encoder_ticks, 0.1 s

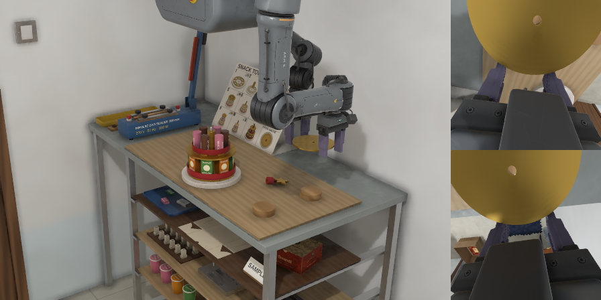R joints -6 -1 -8 97 -48 -92 -39, 363 -135 201, 0 -1 -100, 100 8 0, 60. L joints 61 10 -107 85 -66 -27 79, 348 11 199, 1 1 -100, -100 -9 -1, 61. Torso joints 787. Base. Camera -927 -1416 935, 53 76 -38, 82 -57 1
1984,2041,1957,3154,1503,996,1606,60,2743,2156,830,3014,1301,1741,2947,61,787,0,0,2048

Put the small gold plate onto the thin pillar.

1982,2038,1956,3155,1500,999,1603,60,2743,2155,834,3013,1305,1743,2948,60,787,-3,4,2048
